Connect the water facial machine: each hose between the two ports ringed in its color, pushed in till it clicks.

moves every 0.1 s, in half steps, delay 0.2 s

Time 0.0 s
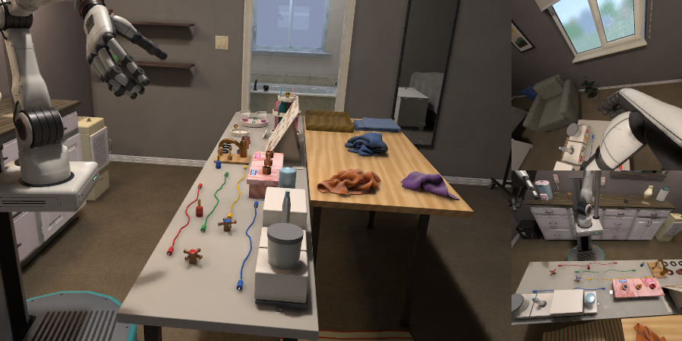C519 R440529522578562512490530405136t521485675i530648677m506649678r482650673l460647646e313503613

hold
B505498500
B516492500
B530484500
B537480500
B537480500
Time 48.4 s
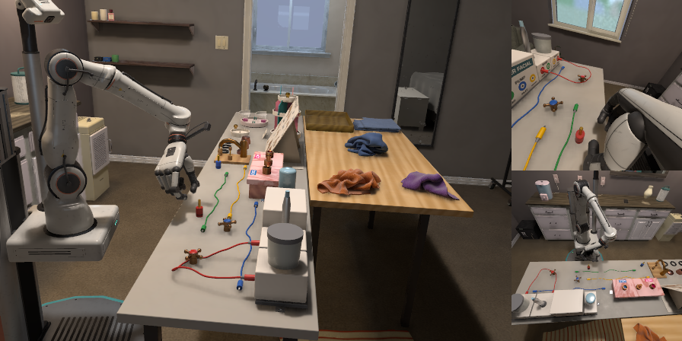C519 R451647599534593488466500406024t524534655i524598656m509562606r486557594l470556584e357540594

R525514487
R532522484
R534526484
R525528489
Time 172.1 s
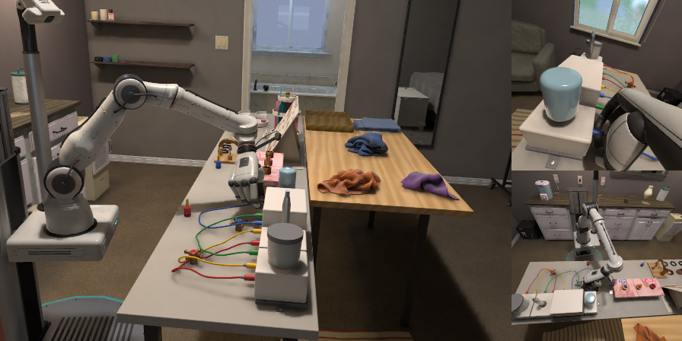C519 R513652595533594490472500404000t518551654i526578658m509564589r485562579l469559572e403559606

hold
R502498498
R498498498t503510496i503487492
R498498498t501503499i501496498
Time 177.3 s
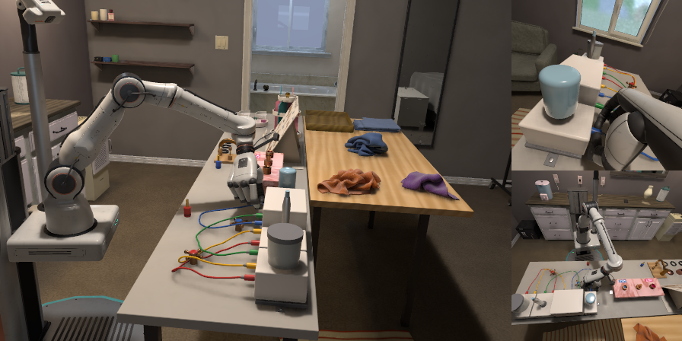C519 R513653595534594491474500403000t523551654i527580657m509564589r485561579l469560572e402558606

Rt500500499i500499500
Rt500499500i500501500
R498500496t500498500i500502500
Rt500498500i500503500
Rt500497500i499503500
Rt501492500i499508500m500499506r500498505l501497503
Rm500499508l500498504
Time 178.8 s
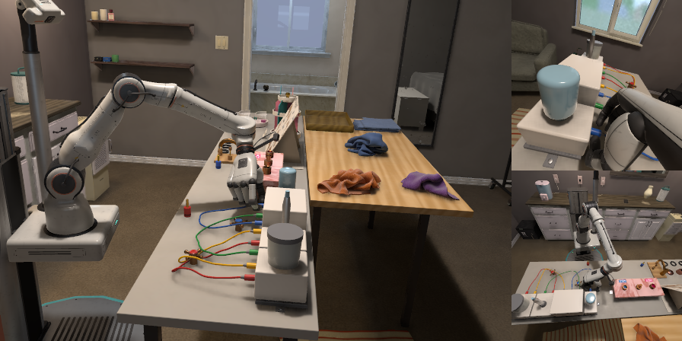C519 R512653595534594491474500404011t524543654i525590657m509562605r486558592l470556581e402558606

R492490499l500500502
R480478502
R462462504500498500500l501499501
R446450506500496500500l501499501
R434440504500492500500
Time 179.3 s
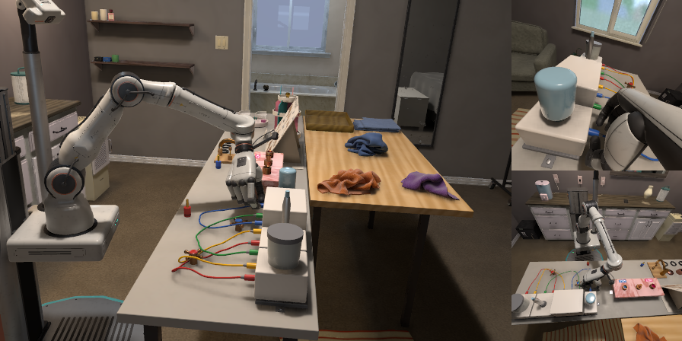C519 R510650595534594491474500403011t524543654i525590657m509562605r486557594l469556584e398555605

R426438503500486500500
R422438503500482500500
R424440503500484500500
R438452503500488500500
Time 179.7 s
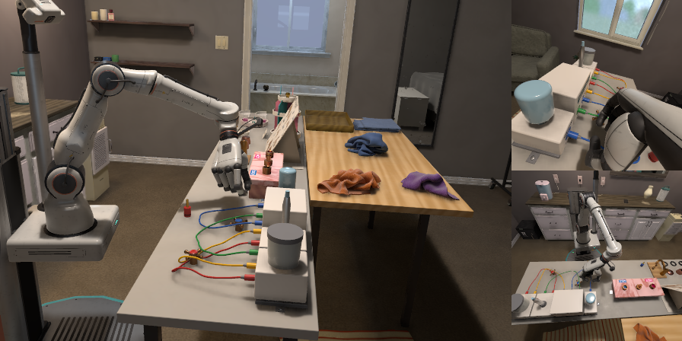C519 R495637597535593494482500402011t524543654i525590657m509562605r486557594l470555584e378545600

R454466501498490502500
R474480501498494502500
R490492499
hold
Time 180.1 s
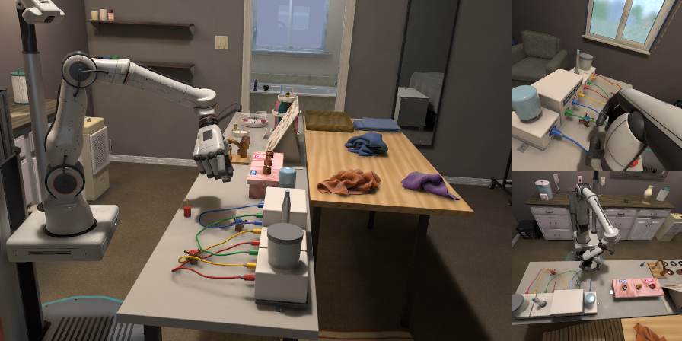C519 R483628598536593497492500400011t524543654i525590657m509562605r486557594l470555584e365541596

hold
hold
R498498498
hold
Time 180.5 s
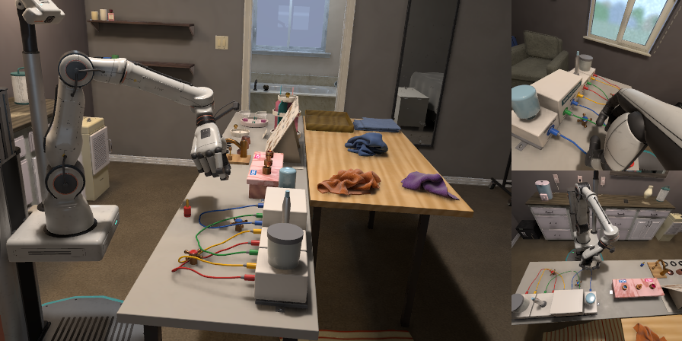C519 R483628598536593497492500400011t524543654i525590657m509562605r486557594l470555584e366541596

hold
hold
hold
hold
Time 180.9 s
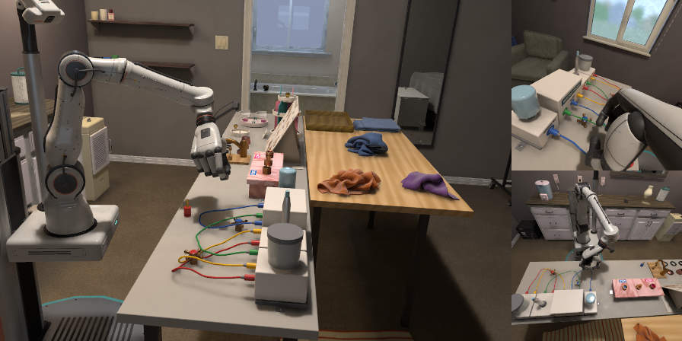C519 R483628598536593497492500400011t524543654i525590657m509562605r486557594l470555584e365541596

hold
hold
hold
hold
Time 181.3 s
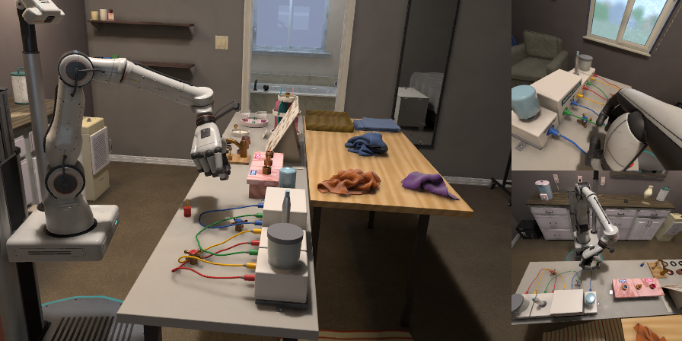C519 R483628598536593497492500400011t524543654i525590657m509562605r486557594l470555584e365541596

done
